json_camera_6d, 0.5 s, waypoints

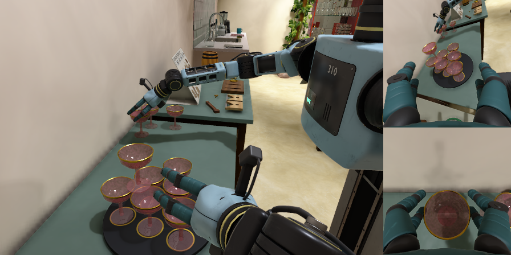R -234 -70 1096, -75 54 39, 16 -42 89, 76, tips 19 -46 131, 19 46 131, -19 48 130, -19 -49 130. L 17 109 406, -27 -1 96, 91 31 26, 112, tips 19 66 131, 19 -66 131, -19 -66 131, -19 66 131. Base. Camera 544, 2 -91 -42
{"right": {"position": [-0.234, -0.070, 1.096], "rotation": [-0.646, -0.731, -0.221, 0.165, -0.416, 0.894], "gripper": 0.076, "thumb": [0.019, -0.046, 0.131], "index": [0.019, 0.046, 0.131], "middle": [-0.019, 0.048, 0.130], "ring": [-0.019, -0.049, 0.130]}, "left": {"position": [0.017, 0.109, 0.406], "rotation": [0.305, -0.949, 0.073, 0.914, 0.314, 0.258], "gripper": 0.112, "thumb": [0.019, 0.066, 0.131], "index": [0.019, -0.066, 0.131], "middle": [-0.019, -0.066, 0.131], "ring": [-0.019, 0.066, 0.131]}, "base": [0.000, 0.000, 0.000]}

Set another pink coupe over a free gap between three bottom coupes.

{"right": {"position": [-0.228, -0.071, 1.077], "rotation": [-0.647, -0.727, -0.230, 0.148, -0.416, 0.897], "gripper": 0.076, "thumb": [0.019, -0.046, 0.131], "index": [0.019, 0.046, 0.132], "middle": [-0.019, 0.042, 0.131], "ring": [-0.019, -0.044, 0.132]}, "left": {"position": [0.017, 0.109, 0.406], "rotation": [0.305, -0.949, 0.073, 0.914, 0.314, 0.258], "gripper": 0.112, "thumb": [0.019, 0.066, 0.131], "index": [0.019, -0.066, 0.131], "middle": [-0.019, -0.066, 0.131], "ring": [-0.019, 0.066, 0.131]}, "base": [0.000, 0.000, 0.000]}
